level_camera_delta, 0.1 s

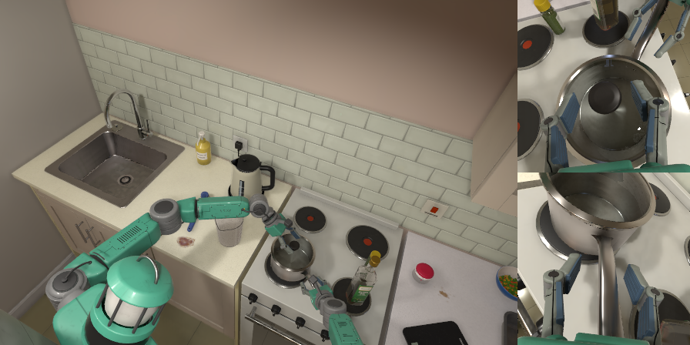R 256 1177 595, -16 60 78, 95 -13 29, 55. L 192 1111 723, 67 68 -31, -42 0 -91, 65. Base. Camera 1265, 3 71 71, 100 -5 0

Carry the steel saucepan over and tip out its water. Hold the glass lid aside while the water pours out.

R505478476500500500500 L481474508500500500500 B500500500
